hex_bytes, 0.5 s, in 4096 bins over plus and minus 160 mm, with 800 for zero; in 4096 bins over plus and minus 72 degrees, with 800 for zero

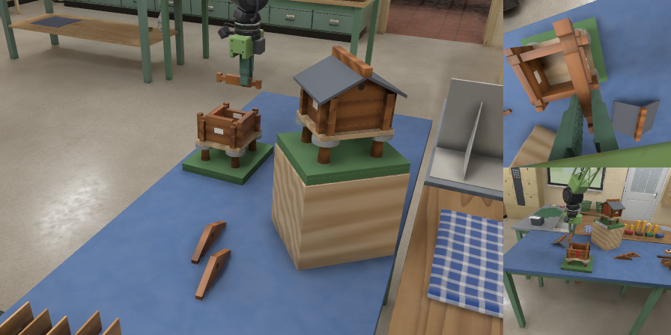R -5 466 1278, 0 100 0, 42 0 91, 13. Base. Camera 676, 1 49 87, 100 -2 0

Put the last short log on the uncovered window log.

8117FC927800800800FFF800800800
